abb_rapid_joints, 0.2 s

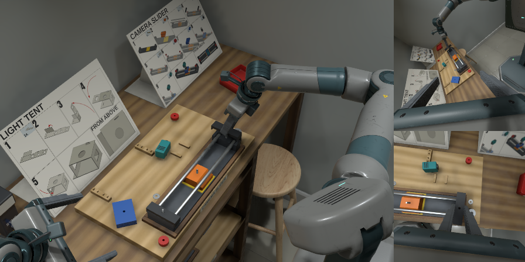R joints 87 95 -87 114 -99 72 29, 478 -606 916, 33 -5 -94, -15 -99 0, 27. L joints 72 28 -35 110 -74 89 -48, 528 16 1153, -8 -78 -62, -81 41 -41, 128. Torso joints 648. Base. Camera 92 439 1983, 31 -65 -70, -90 -43 0
T_ROB_R: MoveAbsJ [86.5,95.5,-87.0,114.2,-99.2,72.3,28.9], vmax, fine, tool0;
T_ROB_R: g_MoveTo 26.8;
T_ROB_L: MoveAbsJ [71.7,28.3,-35.5,109.7,-74.1,88.7,-47.6], vmax, fine, tool0;
T_ROB_L: g_MoveTo 128.0;
Set_torso [648.0];
Set_base [0.0,0.0,0.0];

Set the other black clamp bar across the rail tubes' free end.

T_ROB_R: MoveAbsJ [86.1,96.0,-87.3,113.7,-98.4,71.1,25.7], vmax, fine, tool0;
T_ROB_R: g_MoveTo 0.0;
